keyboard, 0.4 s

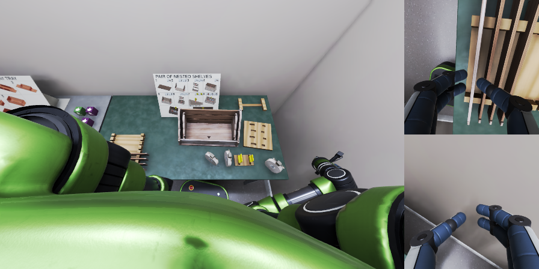R 632 671 146, 77 61 18, 49 -39 -78, 16, tips 0 -17 145, 12 16 146, -12 16 146. L -510 751 149, 0 100 -5, -2 5 100, 14, tips 0 16 145, 12 -15 147, -12 -16 147. Base. Camera 861, 0 91 42, 100 0 0

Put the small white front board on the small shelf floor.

R> x1 L> d1 f12 w4
